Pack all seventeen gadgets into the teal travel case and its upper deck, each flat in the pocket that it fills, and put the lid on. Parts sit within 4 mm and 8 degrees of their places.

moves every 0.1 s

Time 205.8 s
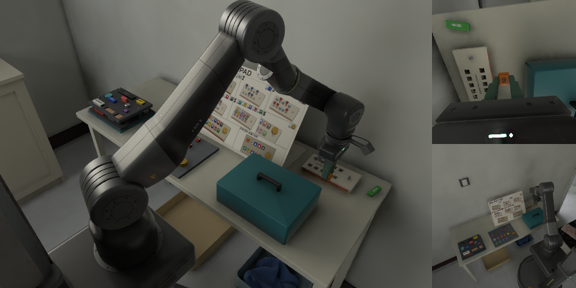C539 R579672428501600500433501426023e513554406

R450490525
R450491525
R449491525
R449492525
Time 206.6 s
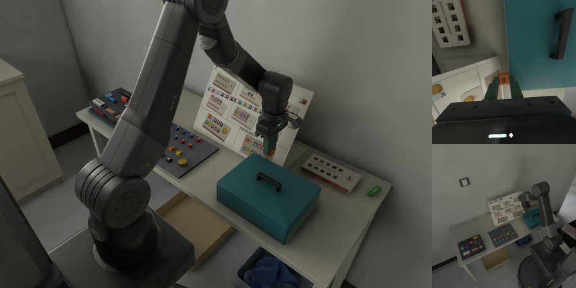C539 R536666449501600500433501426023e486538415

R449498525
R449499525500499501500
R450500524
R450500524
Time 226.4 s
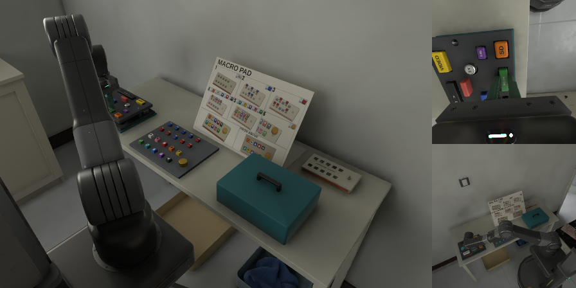C539 R384676530500600500434500425017e402571452

hold
R500499499
hold
hold
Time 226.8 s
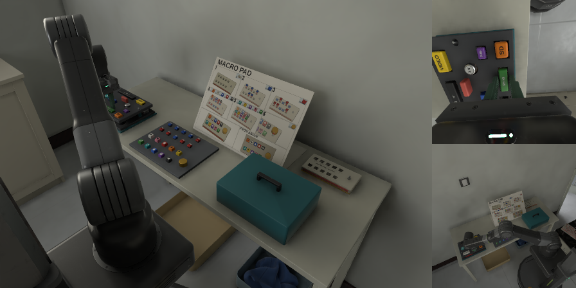C539 R384676530500600500434500425024e402571452

R502495497
R506489495
R514484489
R524484480
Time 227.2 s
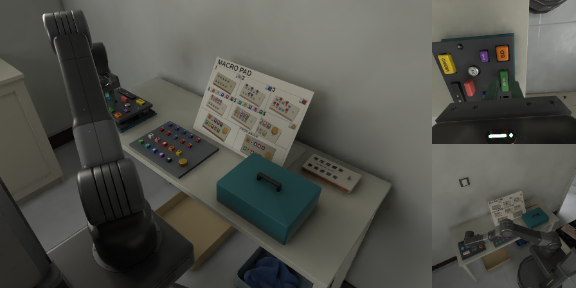C539 R387673528500600500434500425024e404567450

R533486473500500500504
R540490468
R543493466
R543494466
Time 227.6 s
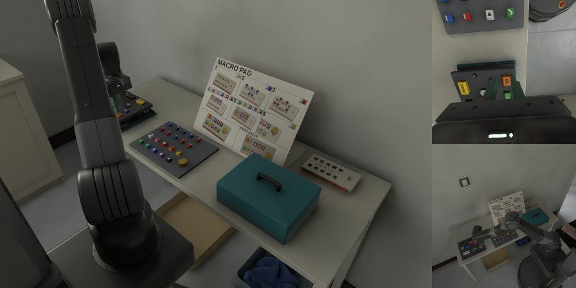C539 R403668516500600500434500425028e413553443

R543495466
R544496465
R544496465
R543496466
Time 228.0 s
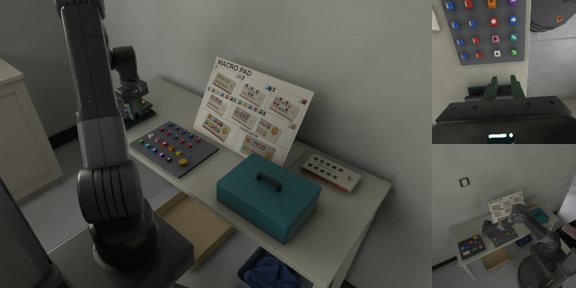C539 R422667502500600500434500425028e423543435

R543496466
R544496465500501500500
R544495465
R543495465
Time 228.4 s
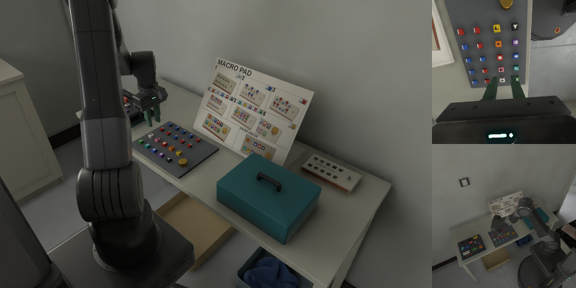C539 R441665487500600500434500425028e433535428

R543496466
R543496466
R543496466
R543496466
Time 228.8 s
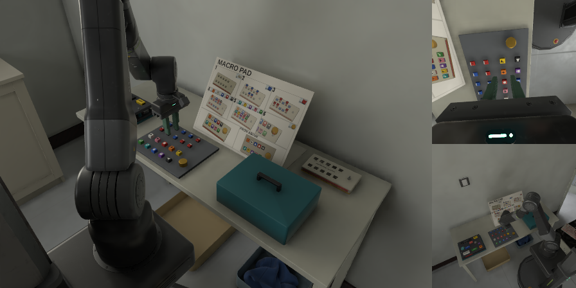C539 R459664473500600500434500425028e442530421

R544496465
R544496465
R543496465
R543496466
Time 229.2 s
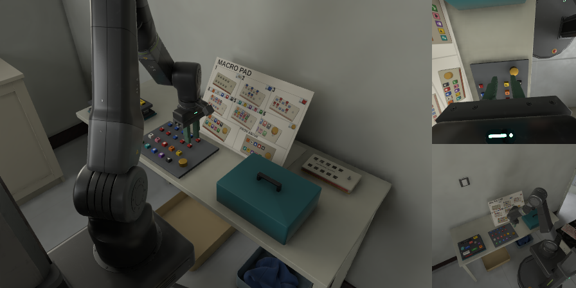C539 R478662459500600500433500425028e452527414

R543496466
R544496466
R544496466
R544495466
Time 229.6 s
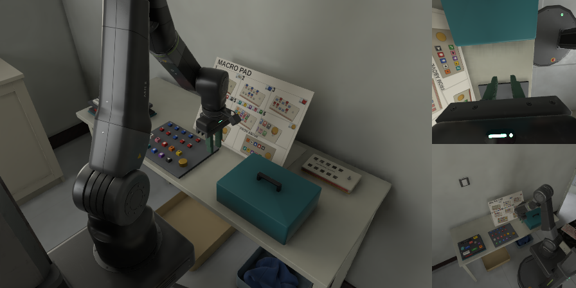C539 R496661444499600500433500425028e461525407

R543496466
R543496466
R543496467
R543497467
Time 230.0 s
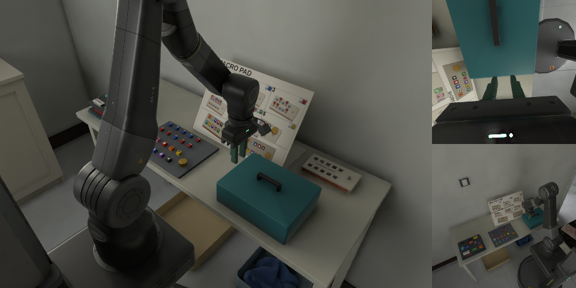C539 R515659430499600501433500425028e470525400

R539498470
R534499474
R528501478
R523503483
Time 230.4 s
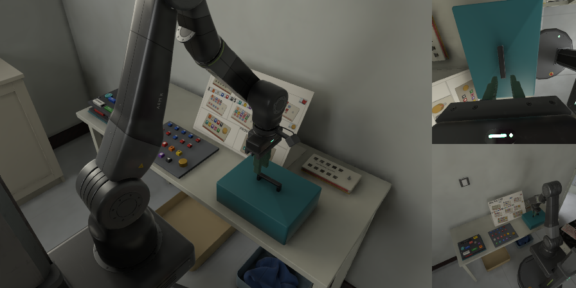C539 R530659419500600501433500425028e479526396

R515504488
R508505493
R503504497
hold
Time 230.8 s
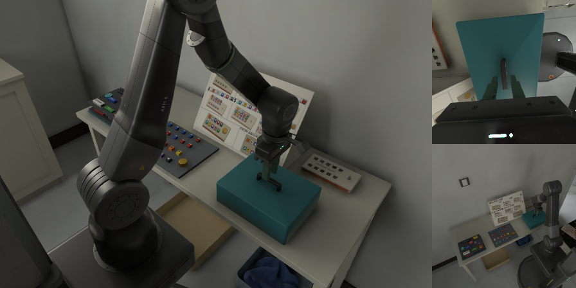C539 R534661415500600500434500425028e483528396

hold
R499499499
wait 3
R498500500
hold
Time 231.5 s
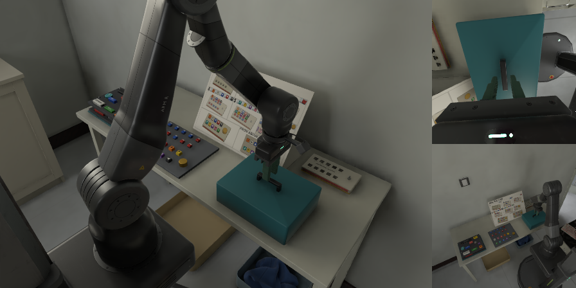C539 R534661415500600500433500425028e483528396

hold
hold
R499506500
R499513499
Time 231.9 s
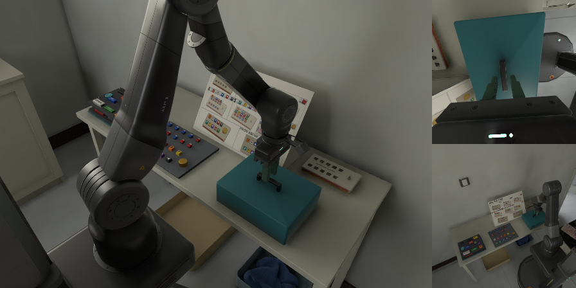C539 R534663415500600500433500425028e483528397

R499514499
R499512499
R499509500
R499506500
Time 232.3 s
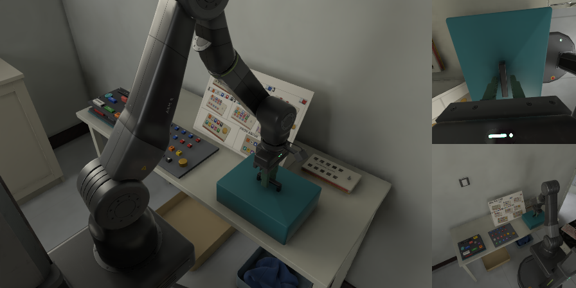C539 R534668415500600500433500425028e487531399

hold
hold
R500499500500500500472
hold
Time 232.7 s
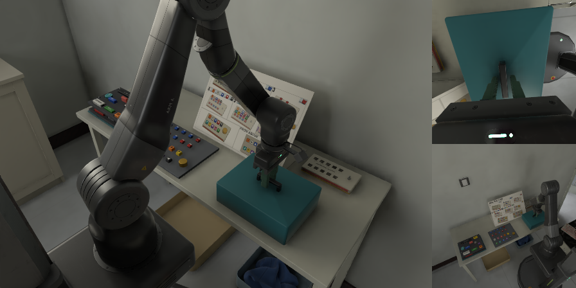C539 R534669415500600500433500425028e487531400

R499500499
R499500499
hold
hold
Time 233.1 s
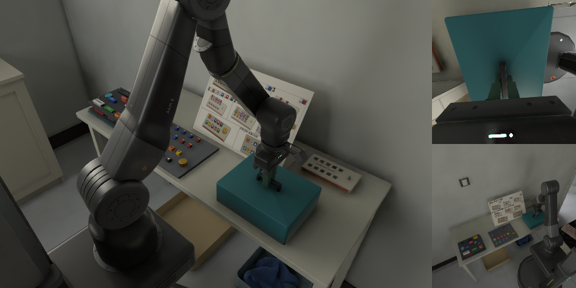C539 R534669415500600500433500425014e487532400

hold
hold
R499492500
R497483502
R489475509
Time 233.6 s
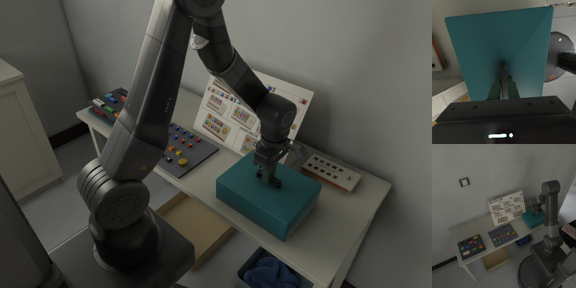C539 R533664416500600500433500425014e485530399

R479471518
R469476527
R463483532
R461489535
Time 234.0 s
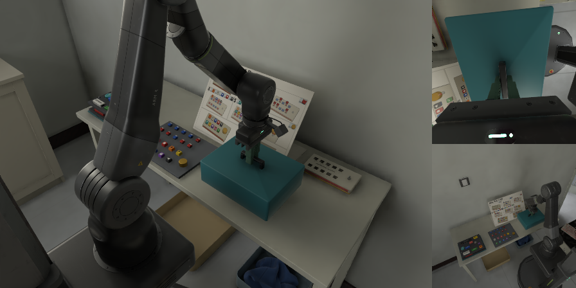C539 R520656428500600500433500425014e472525398

R460492536
R459495537
R459496537
R459496536
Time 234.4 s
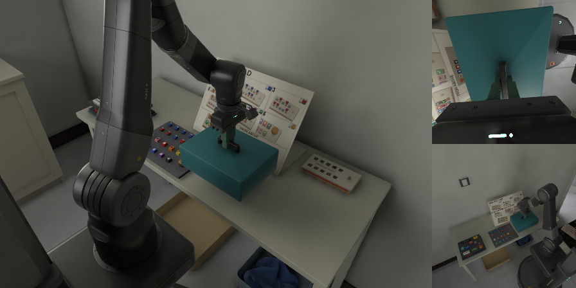C539 R503654444500600499433500425014e463523402

R459495536
R460495536
R460495537
R460496537
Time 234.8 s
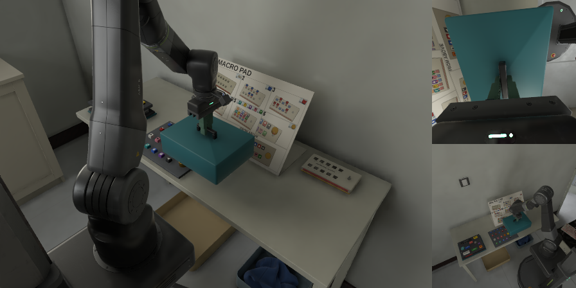C539 R486652459500600500433500425014e454524406

R460496537
R460495536
R459495536
R459495536
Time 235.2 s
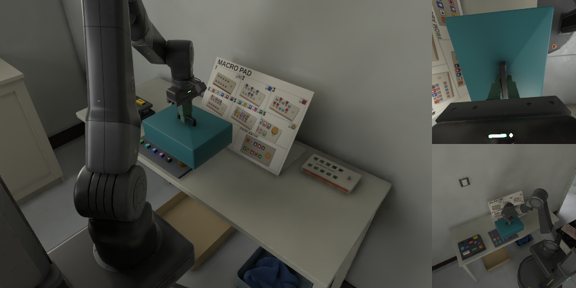C539 R468651475500600500433500425014e447526413

R460495537
R461496537
R460496536
R460495536
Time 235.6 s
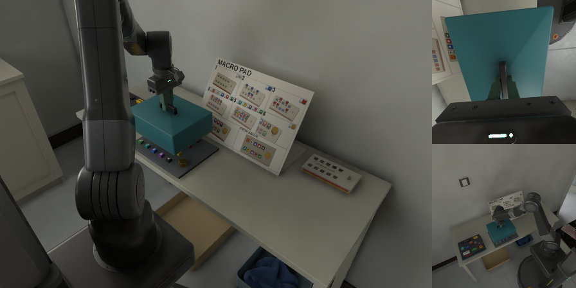C539 R451649490500600499433500425014e439530420

R460495536
R461495536
R461495536
R460495535
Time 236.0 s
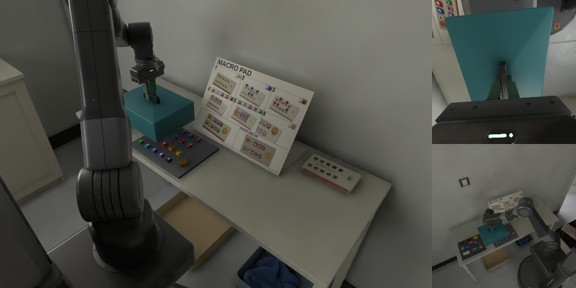C539 R434648506500600499433500425014e431536429

R460495535
R460494535
R461495536
R460495536
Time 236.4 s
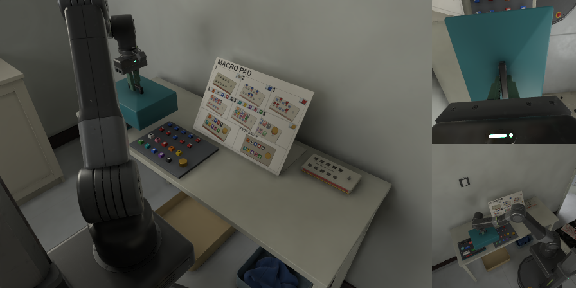C539 R417646522500600499433500425014e423545438

R461495535
R461495534
R463496533
R467498529
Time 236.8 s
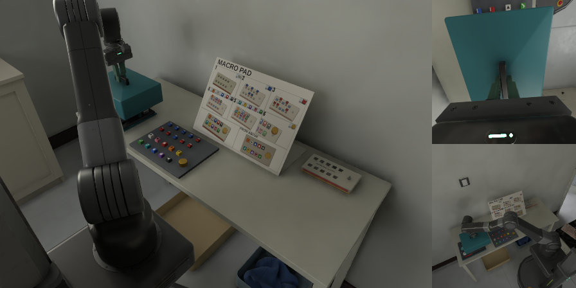C539 R400645537500600499433500425014e414559448

R472499525
R478501519
R483503514
R489503508
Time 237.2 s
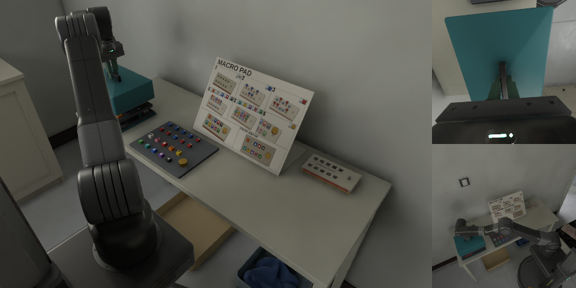C539 R391647545500600500434500425014e408572454

R495503504
hold
R500500499
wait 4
R501497498
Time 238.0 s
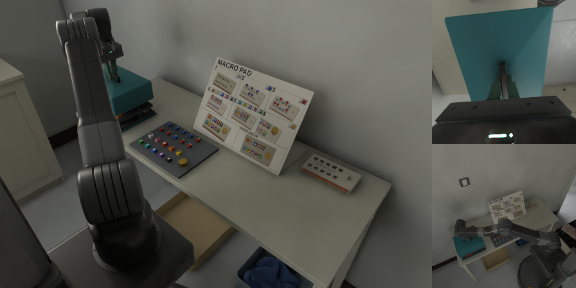C539 R390648546500600500434500425014e407574455

hold
R501497498
hold
hold
R501504498
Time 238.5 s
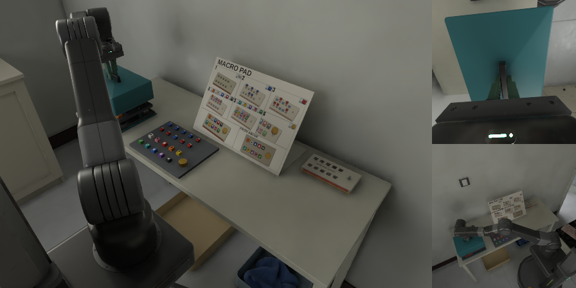C539 R391647546500600500433500425014e407574455

R501510498
R501517498
R500521499
R500523499
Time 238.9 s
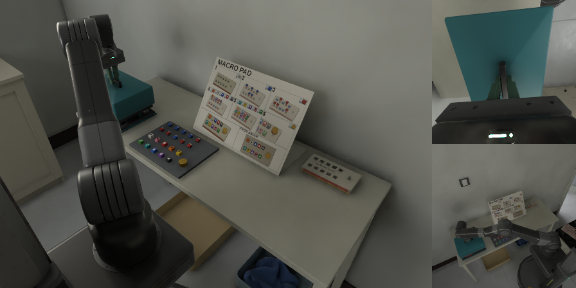C539 R391655546500600500433500425014e407576456

R500522499
R500518498
R500513498
R500508498
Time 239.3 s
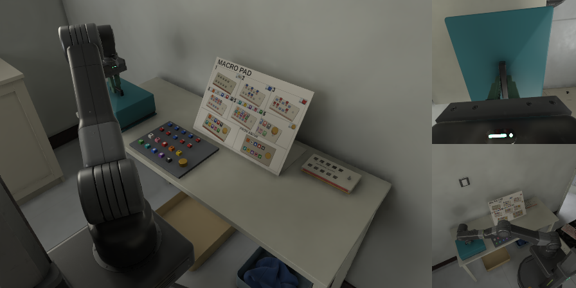C539 R391664546500600500433500425014e407579457

R500506499
R500504499
R501502498
R501501498
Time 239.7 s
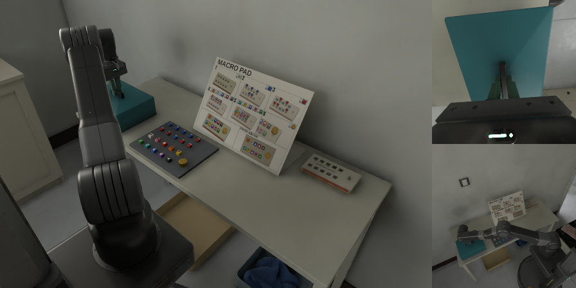C539 R391666546500600500434500425014e406580458

R500500499
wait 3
R500498499
hold
hold
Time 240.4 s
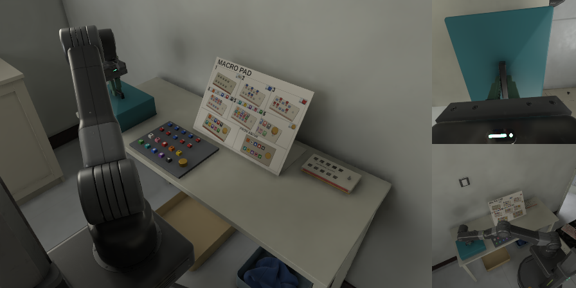C539 R391666546500600500433500425014e406580458

hold
R501499498500500500514
hold
hold
R500499499
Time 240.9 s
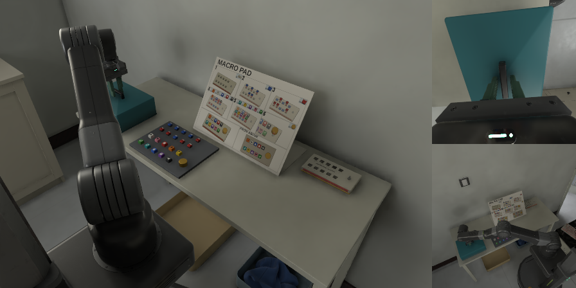C539 R391666546500600500433500425028e406580458

hold
R500495499
R500488498
R500476498
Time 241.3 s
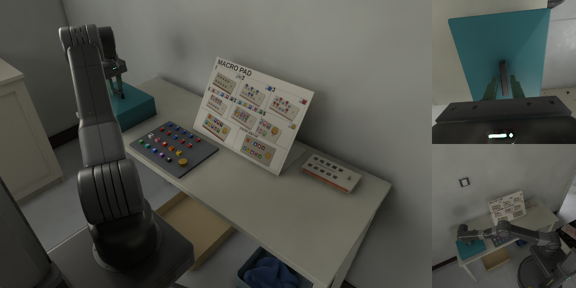C539 R391663545500600500433500425028e407579458

R500467497500500500532
R502461492
R504460484
R506465477
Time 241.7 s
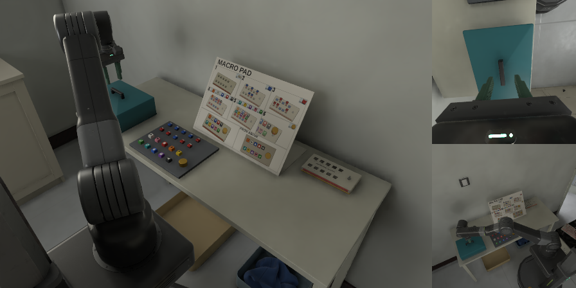C539 R392648541500600500434500425057e408570453

R507474475
R506482477
R505486481
R504490486
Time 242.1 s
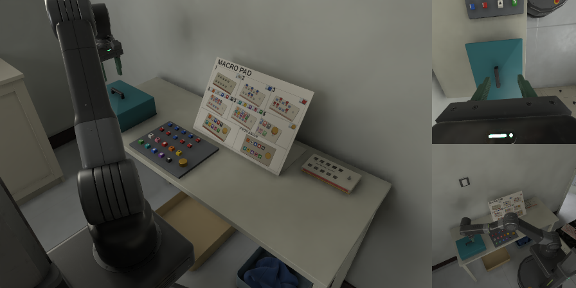C539 R394640533500600500433500425060e411557445

R503494490
R501497495
R500498498
hold
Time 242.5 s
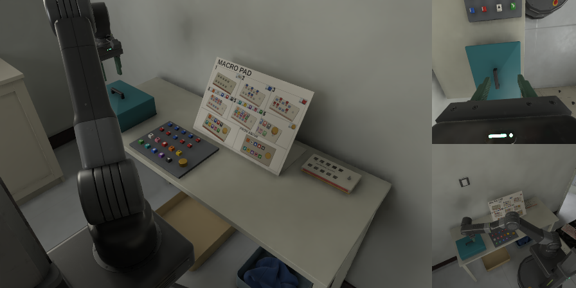C539 R395639531500600500433500425060e411555443

hold
hold
hold
hold
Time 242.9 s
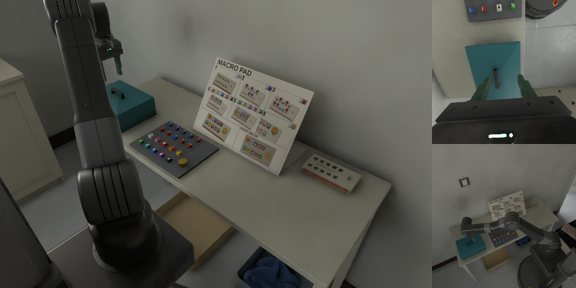C539 R395639531500600500433500425060e411555443

hold
hold
hold
hold
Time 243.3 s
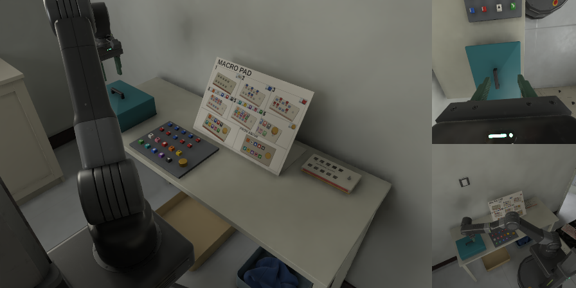C539 R395639531500600500433500425060e411555443

done
